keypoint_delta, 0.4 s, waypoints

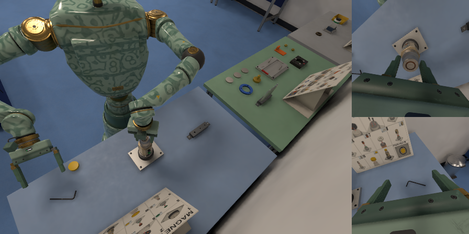R -400 696 188, 40 57 -72, -87 0 -49, 110. L -59 689 352, 0 100 0, 99 0 -11, 50. Base. Camera 855, 9 82 56, 99 -10 0

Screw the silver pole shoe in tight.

L500500500478501558520501442 B500500500
